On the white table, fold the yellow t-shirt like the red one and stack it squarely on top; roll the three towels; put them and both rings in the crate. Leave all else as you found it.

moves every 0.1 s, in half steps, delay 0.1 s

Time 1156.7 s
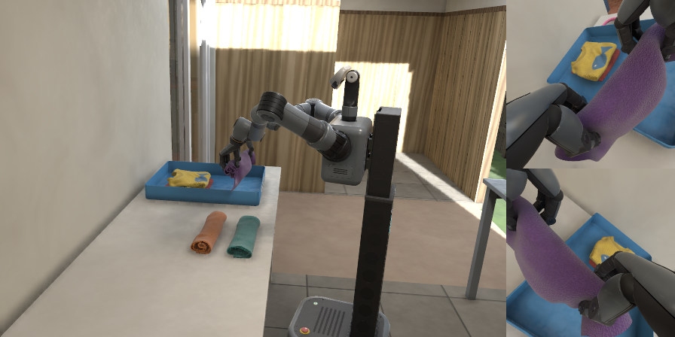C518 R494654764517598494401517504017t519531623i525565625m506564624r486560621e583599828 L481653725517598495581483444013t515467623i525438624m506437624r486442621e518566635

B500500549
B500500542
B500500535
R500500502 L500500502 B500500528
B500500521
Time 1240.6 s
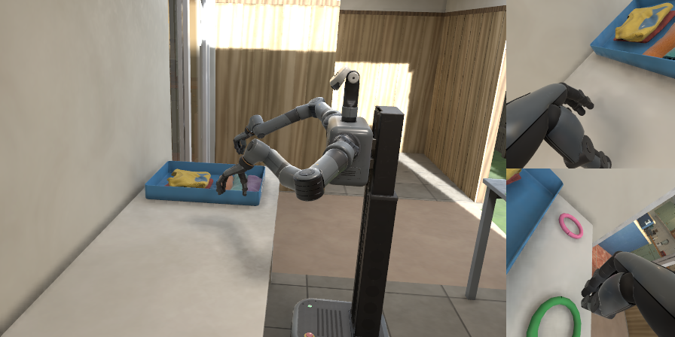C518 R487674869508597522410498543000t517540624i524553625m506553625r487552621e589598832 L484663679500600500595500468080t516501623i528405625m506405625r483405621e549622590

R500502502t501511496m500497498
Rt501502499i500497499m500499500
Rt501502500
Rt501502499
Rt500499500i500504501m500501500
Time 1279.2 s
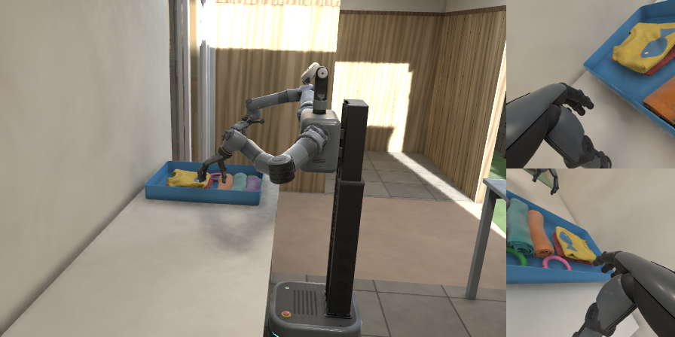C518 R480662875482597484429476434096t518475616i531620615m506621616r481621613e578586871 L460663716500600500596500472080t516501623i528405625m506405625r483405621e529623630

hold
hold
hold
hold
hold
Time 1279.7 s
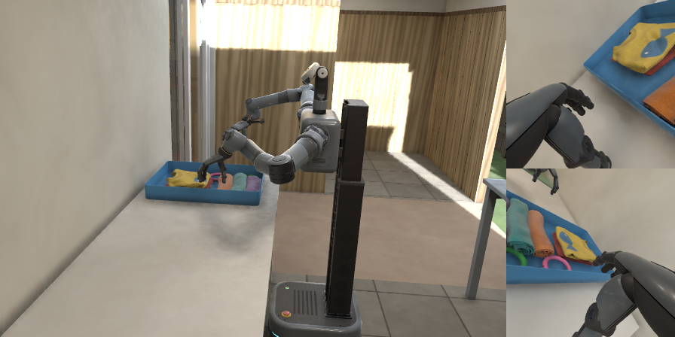C518 R480662875482597484429476434096t518475616i531620615m506621616r481621613e578586871 L460663716500600500596500472080t516501623i528405625m506405625r483405621e529623630

hold
hold
hold
hold
hold
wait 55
done
